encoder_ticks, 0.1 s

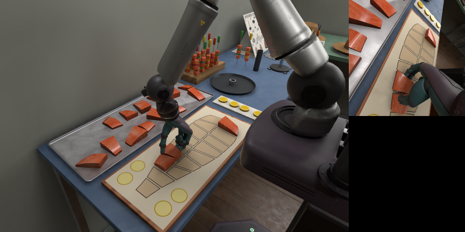R joints -10 43 21 115 147 -45 -23, 375 145 44, -3 37 -93, -24 -91 -35, 53, tips 15 13 125, 24 81 125, 6 81 125, -10 40 66, -21 39 59. Torso joints 779. Base. Camera 21 580 571, 51 -64 -57, -77 -63 2
1938,2543,2290,3351,3720,1533,1783,53,15,13,125,24,81,125,6,81,125,-10,40,66,-21,39,59,779,0,0,2048

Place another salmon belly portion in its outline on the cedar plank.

1954,2515,2305,3357,3731,1511,1769,59,15,9,125,24,85,125,6,86,125,-10,40,66,-21,39,59,779,0,0,2048
